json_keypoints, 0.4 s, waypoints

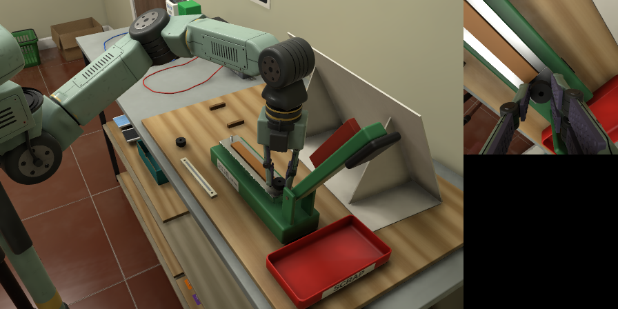R 501 -431 112, 0 0 -100, 38 -92 0, 25. Camera -28 -731 638, 62 49 -61, 60 -80 -3
{"arm": {"points": [500.8, -430.8, 232.3, 492.6, -409.9, 112.3, 509.8, -451.7, 112.3]}}

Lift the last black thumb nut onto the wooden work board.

{"arm": {"points": [500.8, -431.0, 234.1, 483.7, -419.7, 114.1, 518.5, -442.0, 114.1]}}
